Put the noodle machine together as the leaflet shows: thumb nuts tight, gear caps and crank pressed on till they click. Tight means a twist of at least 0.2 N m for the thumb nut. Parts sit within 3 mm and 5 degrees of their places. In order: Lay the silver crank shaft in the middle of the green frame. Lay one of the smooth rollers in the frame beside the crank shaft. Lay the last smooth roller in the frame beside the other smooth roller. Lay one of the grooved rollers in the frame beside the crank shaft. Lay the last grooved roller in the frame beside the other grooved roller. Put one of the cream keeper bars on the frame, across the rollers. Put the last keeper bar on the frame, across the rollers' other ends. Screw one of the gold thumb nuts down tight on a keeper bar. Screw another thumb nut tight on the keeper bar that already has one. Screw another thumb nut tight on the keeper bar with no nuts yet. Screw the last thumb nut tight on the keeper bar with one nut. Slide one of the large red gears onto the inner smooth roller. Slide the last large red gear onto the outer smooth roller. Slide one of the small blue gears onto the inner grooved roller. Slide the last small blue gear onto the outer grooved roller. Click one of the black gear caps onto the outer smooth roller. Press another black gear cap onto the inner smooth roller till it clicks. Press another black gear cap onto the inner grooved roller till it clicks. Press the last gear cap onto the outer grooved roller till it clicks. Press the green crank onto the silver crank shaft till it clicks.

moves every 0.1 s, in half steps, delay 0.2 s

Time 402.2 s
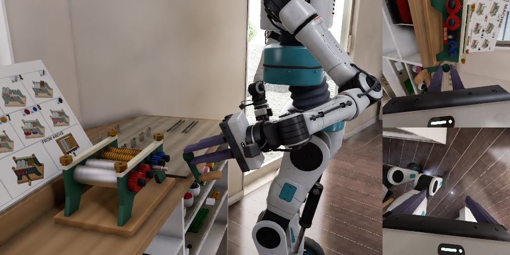C517 R590642631521594475536516592128e604519684 L495583456418536545460408502023e606548474

L483500440496490534500
L479498442500490532500
L477498455503494524500
L481498470502498516500
L488498482500498507500
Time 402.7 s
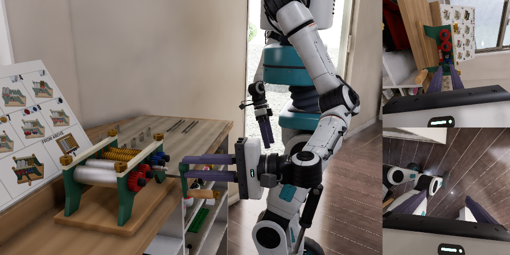C517 R590642631521594475536516592128e604519684 L492583439407508535492400501023e594557477

L493498493501498503500
L498500499
hold
hold
hold
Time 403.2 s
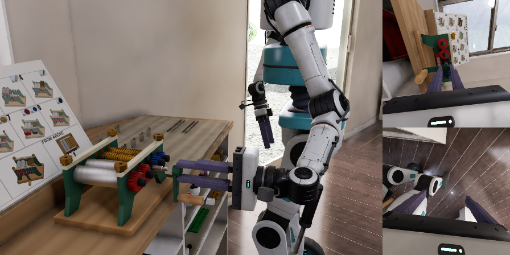C517 R590642631521594475536516592128e604519684 L488582435406500533500400500023e588558474

hold
L496500502500502500500
L489500505
L487498505
L485498504
L485498504
L485498504
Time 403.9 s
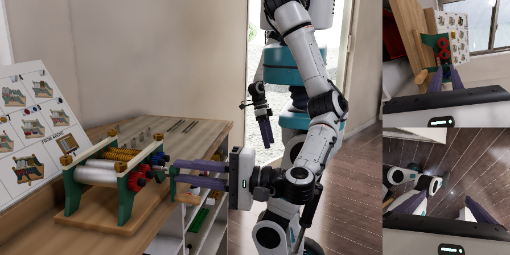C517 R590642631521594475536516592128e604519684 L486582436406500534500400500023e587559474

L488500504
L491500503
L493500503
hold
hold
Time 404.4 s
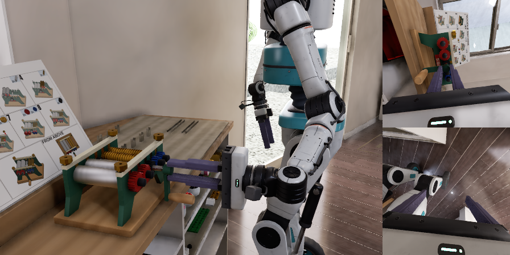C517 R590642631521594475536516592128e604519684 L483582437406500534500400500023e585559474

hold
L493500503
L484500506
L481498507
L480498508
L477498509
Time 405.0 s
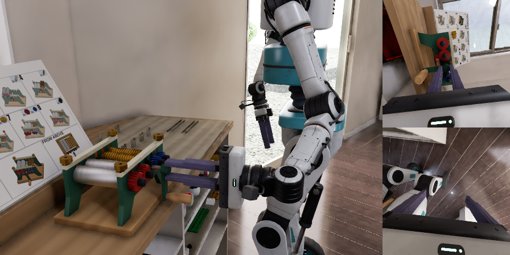C517 R590642631521594475536516592128e604519684 L482582437406500534500400500023e584560474

L476500510499502502500
hold
L477500509500502500500
L486500507
L492500504
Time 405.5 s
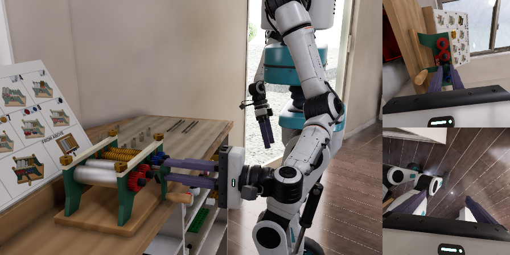C517 R590642631521594475536516592128e604519684 L481582437406500534501400500023e584560474

L498500503
L504500501
L507500500
L508500498
hold
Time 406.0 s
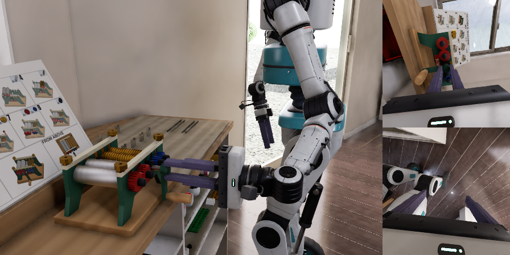C517 R590642631521594475536516592128e604519684 L482582437406500535500400500023e584560474

L506500499
hold
hold
L507500497500500500510
L507500497500500500509
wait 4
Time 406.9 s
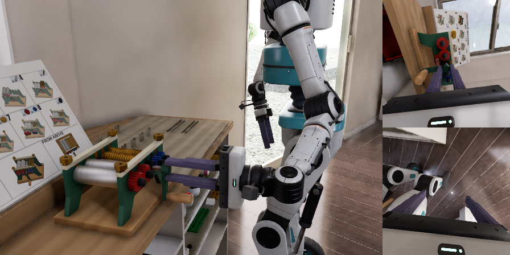C517 R590642631521594475536516592128e604519684 L483582437406500534500400500032e585560474

hold
hold
L522500493
L544498484500500500538
L566482477
L576462474
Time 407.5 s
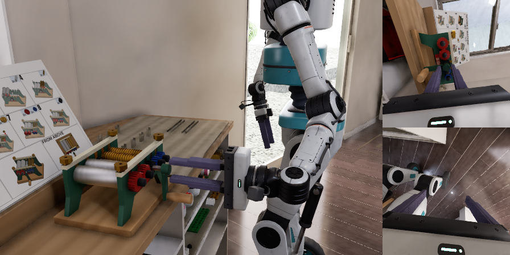C517 R590642631522594475536516592128e604519684 L486582436406500535500400500032e585559474

L570440475
L555426479
L541434486e541476494
L528454490
L514474493
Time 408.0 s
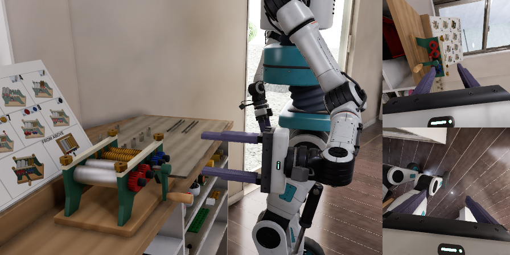C517 R590642631521594475536516592128e604519684 L503568430406500534500400501070e597554473

L504492498
hold
hold
hold
hold
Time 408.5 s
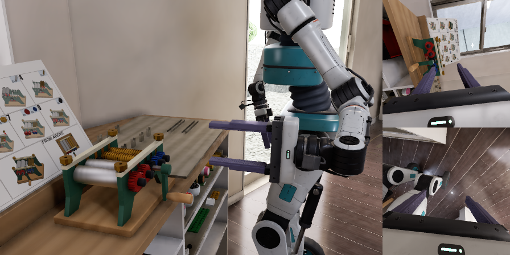C517 R590642631521594475536516592128e604519684 L506564428406500535500400500070e601551472

hold
hold
hold
hold
hold
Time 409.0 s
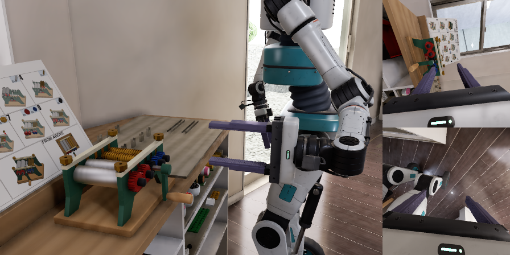C517 R590642631521594475536516592128e604519684 L506564428406500535500400500070e601551472

hold
hold
hold
hold
hold
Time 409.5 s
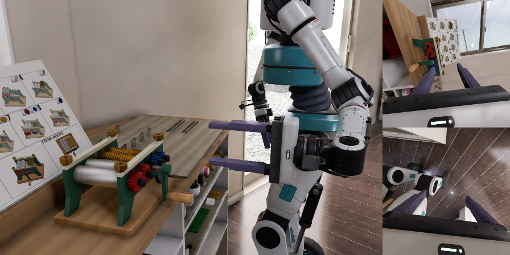C517 R590642631521594475536516592128e604519684 L506564428406500535500400500070e601551472

done
